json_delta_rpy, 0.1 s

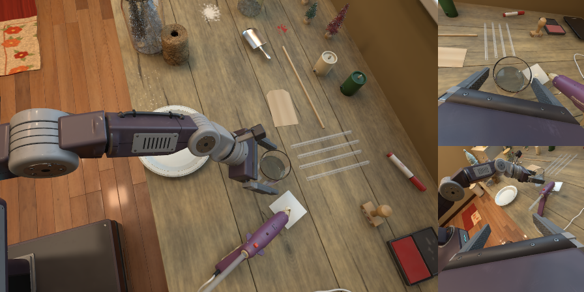R 444 -168 1020, 21 77 -61, 86 -44 -26, 110. L 769 99 820, 69 -24 -68, -33 -95 0, 110. Camera 527 -43 1477, 18 33 -93, 96 -28 9

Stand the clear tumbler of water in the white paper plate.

{"left": {"position": {"x": 1.0, "y": -0.2, "z": -1.3}}}
